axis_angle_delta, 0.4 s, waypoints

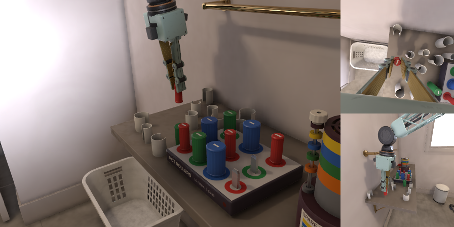R 1137 97 110, 15 0 -99, -1 -100 0, 26. Camera 635 -748 439, 44 80 -41, 86 -51 -7

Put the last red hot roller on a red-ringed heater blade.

position: -4.1 -12.9 6.3; rotation: 0.00 0.04 -1.00 22.3; gripper: 0.0
